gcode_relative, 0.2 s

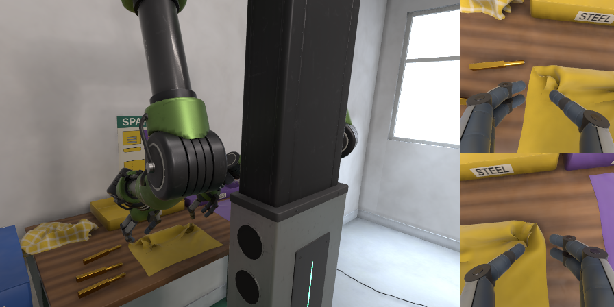R 342 -97 913, 47 0 -88, 0 -100 0, 37, tips 0 -27 145, 12 26 147, -12 26 147. L 341 135 912, 47 0 -88, 0 -100 0, 35, tips 0 27 145, 12 -26 146, -12 -26 147. Base. Camera -428 457 1344, 73 -66 -21, -66 -75 4

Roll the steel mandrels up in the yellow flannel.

T1 G91 G1 X0.8 Y-2.2 Z-0.2 A0.0 B0.0 C0.0 S36.8
T2 G91 G1 X1.3 Y-4.0 Z-0.5 A1.3 B1.5 C-2.5 S50.7
T2 M100 (thumb) 0.0 8.9 0.1
T2 M100 (index) 0.0 -8.9 0.1
T2 M100 (middle) 0.0 -8.7 -0.1
